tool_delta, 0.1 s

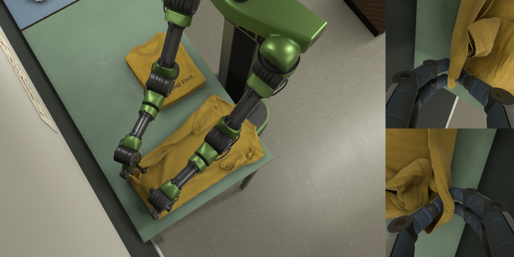R -318 1868 355, -28 88 -39, -50 -48 -72, 0, tips 0 -10 146, 12 7 147, -12 7 148. L -184 1867 182, -37 87 -32, 66 49 57, 1, tips 0 12 146, 12 -6 147, -12 -6 147. Base. Camera 2715, -1 96 29, 100 1 0

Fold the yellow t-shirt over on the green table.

R499495527510500501500t500526486i500480490m500477489 L498504529490500500499t500474486i500520489m500521489 B500500500
